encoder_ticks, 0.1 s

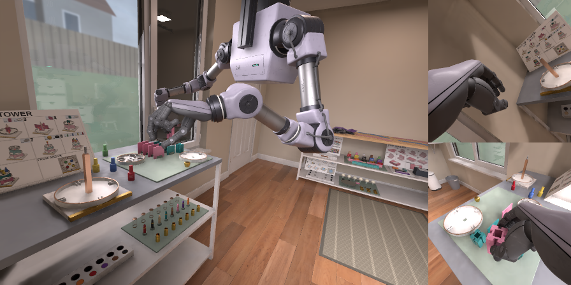R joints -16 66 85 110 -79 -55, 269 -498 139, -45 25 -86, 63 77 -11, 30, tips 14 24 124, 22 69 125, 5 69 125, -12 43 56, -28 40 51. L joints -9 18 128 31 -47 -20, 502 260 272, 56 -10 -82, -72 42 -55, 16, tips 15 -31 125, 22 -62 125, 5 -62 125, -11 -40 66, -27 -38 60. Torso joints 608. Base. Camera 609 731 390, -46 -85 -24, -89 46 8
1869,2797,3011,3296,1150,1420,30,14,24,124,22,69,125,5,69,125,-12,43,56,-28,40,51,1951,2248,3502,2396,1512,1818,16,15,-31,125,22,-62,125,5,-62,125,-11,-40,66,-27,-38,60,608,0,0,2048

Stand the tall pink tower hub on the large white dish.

1907,2771,3108,3209,1173,1621,15,19,54,114,22,53,120,5,55,120,-12,42,56,-27,40,51,1951,2249,3502,2396,1512,1819,16,15,-31,125,22,-63,125,5,-62,125,-12,-40,66,-27,-38,60,608,0,0,2048
